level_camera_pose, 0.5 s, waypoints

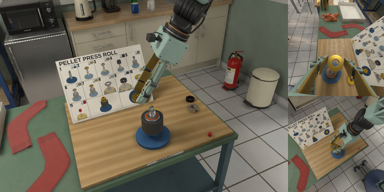R -36 469 705, -51 86 -7, -16 -1 99, 71. Camera 719, -3 57 82, 100 5 0
R491617426449586493484499599071

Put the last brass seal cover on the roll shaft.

R501623425450586491483500599061
